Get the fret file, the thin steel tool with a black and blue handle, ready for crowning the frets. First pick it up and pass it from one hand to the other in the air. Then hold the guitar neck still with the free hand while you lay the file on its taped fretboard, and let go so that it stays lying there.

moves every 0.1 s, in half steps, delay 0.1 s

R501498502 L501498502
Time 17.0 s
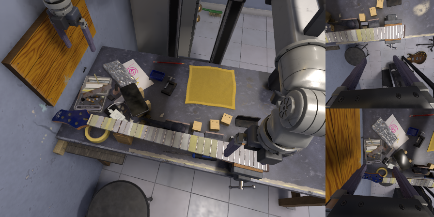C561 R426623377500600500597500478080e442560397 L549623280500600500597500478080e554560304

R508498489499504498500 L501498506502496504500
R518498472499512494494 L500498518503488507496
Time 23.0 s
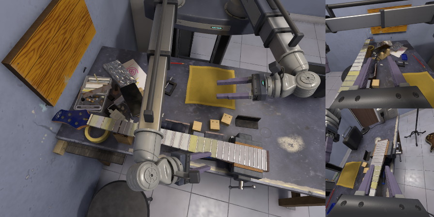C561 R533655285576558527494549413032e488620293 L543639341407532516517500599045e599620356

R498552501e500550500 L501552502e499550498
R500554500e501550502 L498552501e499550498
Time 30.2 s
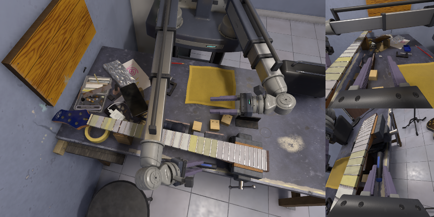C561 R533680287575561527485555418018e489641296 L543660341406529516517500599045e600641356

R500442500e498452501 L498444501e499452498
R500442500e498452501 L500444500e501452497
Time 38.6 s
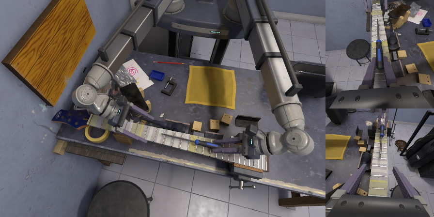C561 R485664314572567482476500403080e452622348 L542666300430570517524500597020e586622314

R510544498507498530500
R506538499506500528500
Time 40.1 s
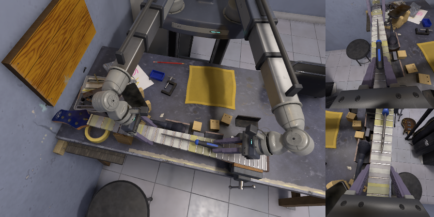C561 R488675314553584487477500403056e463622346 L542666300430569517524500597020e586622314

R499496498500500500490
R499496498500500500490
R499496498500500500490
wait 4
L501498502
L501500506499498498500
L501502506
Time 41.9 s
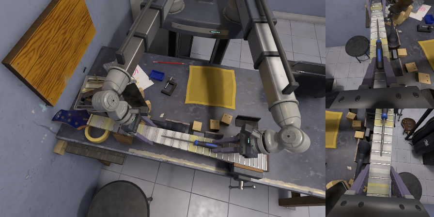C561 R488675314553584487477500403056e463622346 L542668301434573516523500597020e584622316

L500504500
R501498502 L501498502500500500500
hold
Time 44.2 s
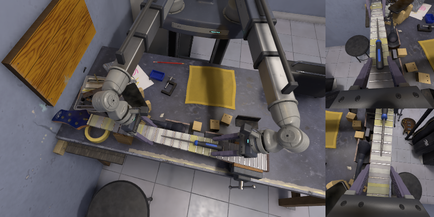C561 R488675314553584487477500403056e463622346 L542668301434574516523500597049e584622316

R501498502500500500524 L511472499503500516500
L520456500506500526500
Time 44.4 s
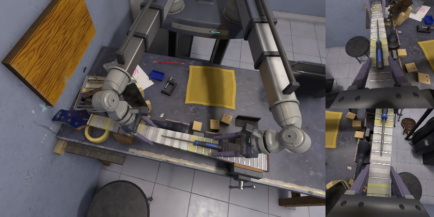C561 R488675314553584487477500403056e463622346 L543665301430569516523500597049e587622316

L529442502508500532500
L544436513508500536500
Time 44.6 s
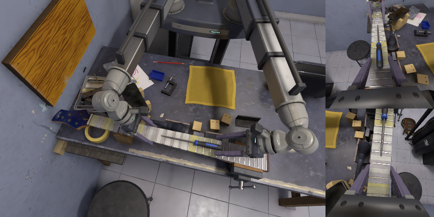C561 R488675314553584487477500403056e463622346 L547660301422560518523500597049e593622315

L554438530508500532500
L558454559507500523500
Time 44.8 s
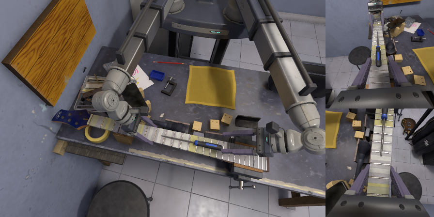C561 R488675314553584487477500403056e463622346 L552654304416551520523500597049e600622316

L554472578504500514500
L543488582
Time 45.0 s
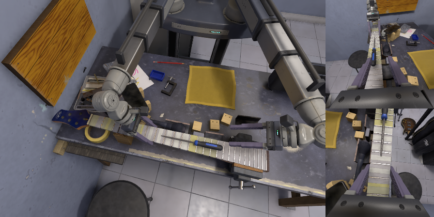C561 R488675314553584487477500403064e463622346 L557652312415548520523500597049e607622323

R498496501 L530496568
R496490500498500492500 L519500551
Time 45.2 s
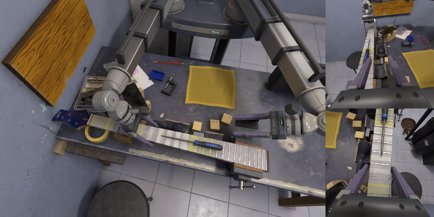C561 R488674314553584487477500403080e463622346 L560652318414548520523500597049e609622330

R494478501495500485500 L513502536499500498500
R493462503493500475500 L506500522
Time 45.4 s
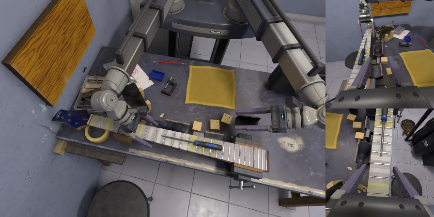C561 R487672314559580486477500403080e460622346 L561653321415548519522500597049e610622333

R489450505492500468500
R484440508491500462500 L501498502
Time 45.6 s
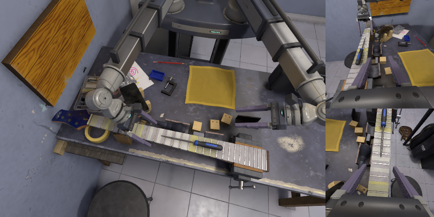C561 R487669314565574484477500403080e455622348 L561653322415548519522500597049e610622335

R480436514491500462500
R476432529491500462500
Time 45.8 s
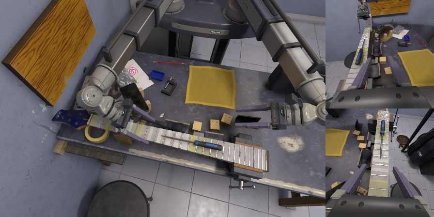C561 R485663315574565482477500403080e449622350 L561653322415548520522500597049e611622335

R475432545492500464500
R479446572494500472500
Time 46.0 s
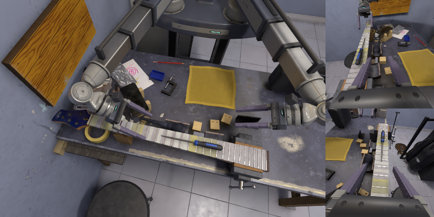C561 R481655321583552480476500403080e443622354 L561653322415548520523500597049e611622334

R488466592497500484500
R499484593
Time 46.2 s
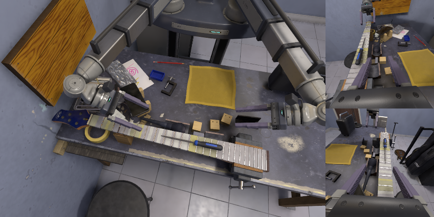C561 R480652330585548479476500403080e440622362 L561653322415548520523500597049e610622334

R506494579
R507500557
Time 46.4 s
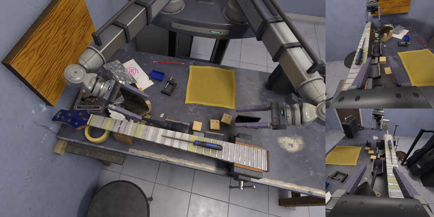C561 R481652336585548479476500403080e441622370 L561653322415548520523500597049e610622334

R505500539
R503500521
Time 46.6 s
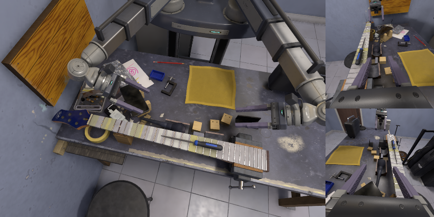C561 R481652340585548479476500403080e442622374 L561653322415549520523500597049e610622334

hold
hold
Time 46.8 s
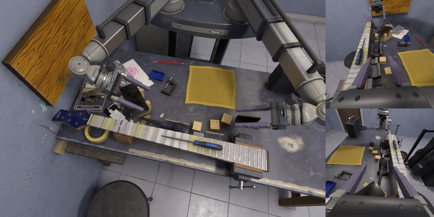C561 R482653341585548480476500403080e442622375 L561653322415549520523500597049e610622334

hold
hold
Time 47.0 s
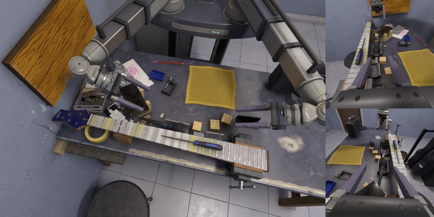C561 R482653341585549480477500403080e442622375 L561653322415549520523500597049e610622334

hold
hold
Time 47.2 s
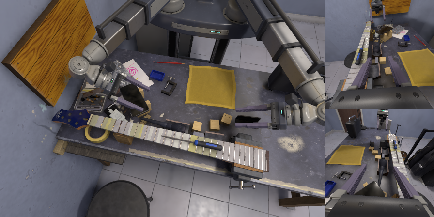C561 R482653341585549480477500403080e442622375 L561653322415549520523500597049e610622334

hold
hold
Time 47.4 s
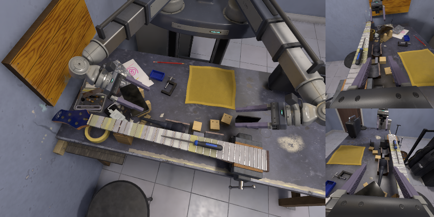C561 R482653341585549480477500403080e442622375 L561653322415549520523500597049e610622334

hold
hold
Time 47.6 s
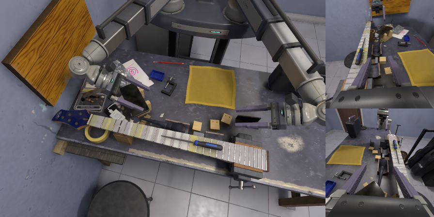C561 R482653341585549480477500403080e442622375 L561653322415549520523500597049e610622334

done
